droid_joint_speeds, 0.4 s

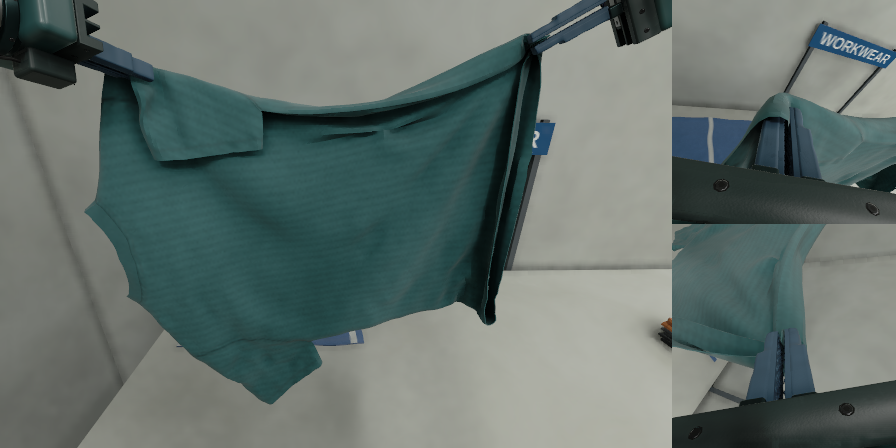R joints 128 24 -66 10 121 -108 32, 554 -260 1543, 30 81 -50, 9 50 86, 4. L joints 110 58 -59 99 82 -66 -145, 537 250 1505, 89 -38 -27, -34 -92 19, 3. Torso joints 500. Base. Head 0 22. Camera 122 1 1466, 93 0 -38, 0 -100 0

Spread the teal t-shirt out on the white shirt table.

[-0.01, 0.01, 0.00, 0.03, 0.00, 0.01, 0.02, 0.96, 0.00, 0.00, 0.00, 0.00, 0.00, 0.00, 0.00, 0.95, 0.000, 0.009, -0.115, 0.005, 0.00, 0.00]
